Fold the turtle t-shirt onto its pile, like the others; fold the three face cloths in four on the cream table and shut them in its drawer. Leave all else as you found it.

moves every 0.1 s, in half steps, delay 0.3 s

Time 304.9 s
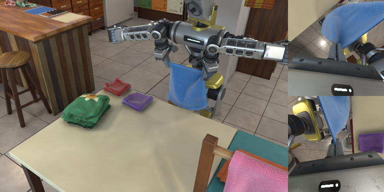C534 R534653547529593522449534421002e463621577 L577653520501592539480462590004e644602475

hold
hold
R498508498 L498508496500500502500
R496518494498500502500 L497518492498500502500
R495520492496500502500 L497520490496500502500
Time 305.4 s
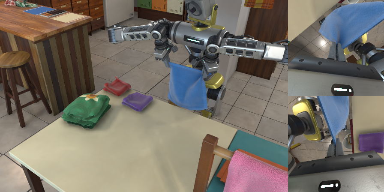C534 R534653547529593522449534421002e463621577 L577653520501592539480462590004e644602475

R493520489494500502500 L495518488496500502500
R484516477494500504500 L486514475494500504500
R475508462494500504500 L477510460494500506500
R471506456494500504500 L473508454494500506500
R471506454492500505500 L471506454492498503500e488494497
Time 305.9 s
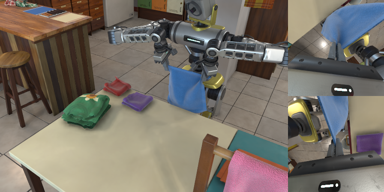C534 R532658543527595518448530420002e463624578 L574657516499593536480465591004e644604474

R471506454492500505500 L471506454492498503500
R471506456492500505500 L471506454492500505500
R471506454492500505500 L471506454492500505500
R471506454492500505500 L471506454492498505500
R469506454492500503500 L471506454492498505500
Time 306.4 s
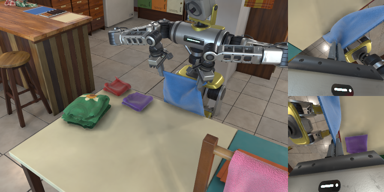C534 R524659531523597511447522418002e464624576 L566659503494595530480470593004e640604473

R471508456492500503500 L473508454492498505500
R476516464492500503500 L477516462492500503500
R480522471494500504500 L482524471
R482526473496500504500 L484526473496500502500
R484528473496500502500 L484528473496500502500e486502497
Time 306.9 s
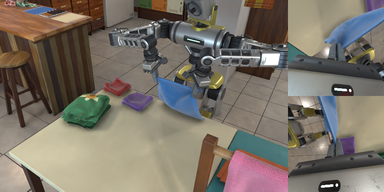C534 R516662519519598505447514417002e465625574 L559662491490597523479475595004e636606472

R484528473496500502500 L484530473496500502500
R482528473496500502500 L482528473496500504500
R484528473496500502500 L484528473496500504500
R484528475496500504500 L484528473496500502500
R482528475496500504500 L484528473496500502500
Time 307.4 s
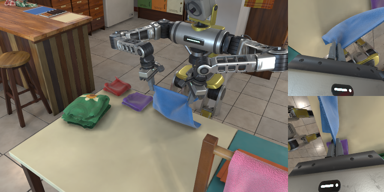C534 R511670511517598501447511416002e466628572 L554670484488597520480478595004e632608471

R482526473496500502500 L484528473496500502500
R482528473496500502500 L484528473496500502500
R484526475496500502500 L486526475496500502500
R491516485 L491516485
R496504496
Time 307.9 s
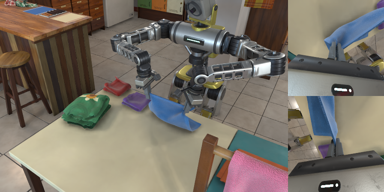C534 R507678504515599499446507416002e468631570 L549678476486597517480480596004e628611470

hold
hold
hold
R509502511498510502500 L498504498496508504500
R517506521496518504500e489496517 L498508496491516507500
R518510525496520504500 L498508498489518509500
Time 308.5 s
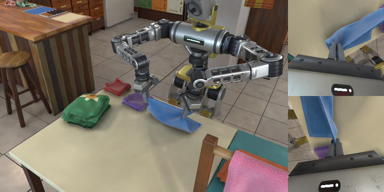C534 R505680502515599498446506416002e468632569 L548680475485598516480481596004e627612469

R518510525496520504500 L496508498489518509500
R520510525496520504500 L496510496491518509500
R518510525496520502500 L500510498491518509500
R518512523496512502500 L507512509491512509500
R519516519498504504500 L515516517493504508500
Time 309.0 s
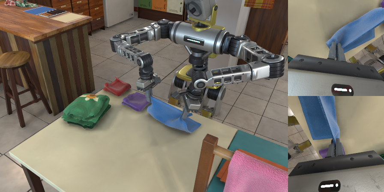C534 R510682508511599492433501426002e466633574 L547682474480597511495487599004e629614469

R519518517498502504500 L519518517495500508500
R519518517496500504500 L521520517495500508500
R519520519496500504500 L521520519493500508500e528502506
R519520519 L521518521493500508500
R517518519498500502500 L521516519495500508500
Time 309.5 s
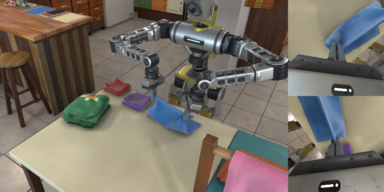C534 R515686513507599488428497431002e465635576 L550686477473596507502493600004e636616470

R517518517496500504500 L521520519495500508500
R517522517 L519524517495500508500
R519526517498500502500 L519526517496500506500
R517528515498500504500 L519528517496500504500
R517528515 L521528517496500506500
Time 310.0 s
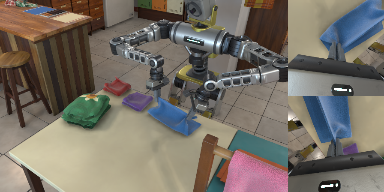C534 R520692518504599485428492431002e466638576 L556691483465594502501498600004e644619472

R517528517498500502500 L519526517496502506500
R515526517496500502500 L517524517496502504500
R509516509 L511516511498500502500
hold
R500500500
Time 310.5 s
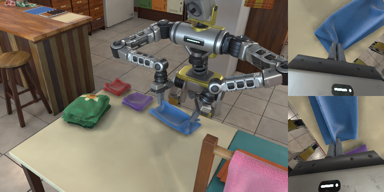C534 R525699523502598483428490431002e467643576 L561699487460592499502502600004e649624474

hold
R500500502500500500511 L500500498498500500510
R500502506 L500500494
R499502510500500500521 L501500490500500500514
R501502510 L499500488
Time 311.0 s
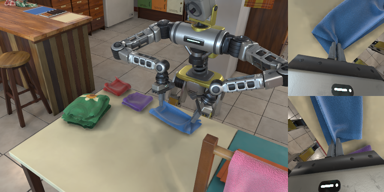C534 R526701524502598482428489431002e467643576 L562700488460591498501503600010e650624474

R505502508500500502511 L499500488500500500510
R507502509 L499500488
R508500507500500500510 L501498488498500500510
R506500506 L501498490
R506500504 L501500490500500500500
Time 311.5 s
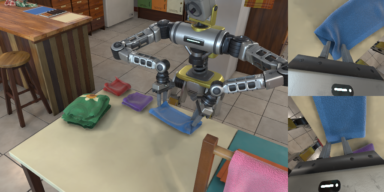C534 R527701526501598482428488431034e467644577 L562700485460591498501502600034e650624474

R504502502 L499500492
hold
L500500500
hold
hold
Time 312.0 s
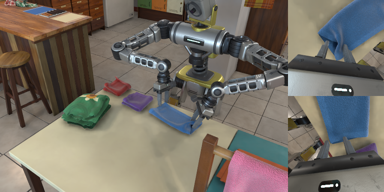C534 R528701527502598482428489431044e467645577 L562700483460591498501503600044e650624474

hold
R500486500 L500490500e500492498
R500474500e500488498 L500480502e504486502
R498472498e496484496 L500474500e506486500
R496474498502502500500 L500478500500498498500
R494474500504512498500 L492486501503490492500
R492476501508524499500 L484498505505482484500
